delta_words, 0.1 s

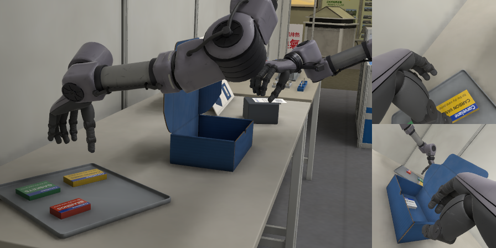R 251 270 1486, -40 87 -30, -69 -50 -52, 31, tips 15 24 125, 23 70 126, 5 69 126, -13 69 122, -33 71 110. L -232 324 1112, 6 100 7, 66 1 -75, 78, tips 15 0 125, 25 -93 126, 5 -94 126, -15 -94 122, -37 -89 109. Base. Camera 1242, 1 24 97, 100 -3 0

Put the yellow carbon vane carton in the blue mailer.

R right 0 open 1t500500500i500500500m500499500r500500500l500500500 L right 3 down 16 near 1 tipaway 0 close 1t500500500i500500500m500501500r500501500l500501500 B500500500
